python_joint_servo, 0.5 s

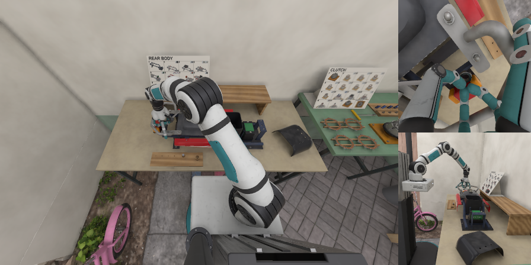R joints -41 47 78 4 56 -50, 532 422 198, -5 2 -100, 2 100 2, 5, tips 0 -10 127, 112 -36 129, 8 10 129, -5 7 127, -56 -19 147. Torso joints 713. Base. Head 0 57. Camera 13 189 906, 54 0 -84, 0 -100 0
arm.servo_j([-0.709, 0.818, 1.369, 0.062, 0.978, -0.881])
arm.gripper.move(0.005)
arm.move_thumb(0.000, -0.010, 0.127)
arm.move_index(0.112, -0.036, 0.129)
arm.move_middle(0.008, 0.010, 0.129)
arm.move_ring(-0.005, 0.007, 0.127)
arm.move_little(-0.056, -0.019, 0.147)
torso.move(0.713)
base.move(0.000, 0.000, 0.000)
head.move(0.001, 0.996)

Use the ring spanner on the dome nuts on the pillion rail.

arm.servo_j([-0.707, 0.788, 1.427, 0.051, 0.950, -0.948])
arm.gripper.move(0.000)
arm.move_thumb(0.000, 0.000, 0.117)
arm.move_middle(0.001, 0.000, 0.119)
arm.move_ring(-0.001, 0.001, 0.121)
arm.move_little(-0.056, -0.018, 0.147)
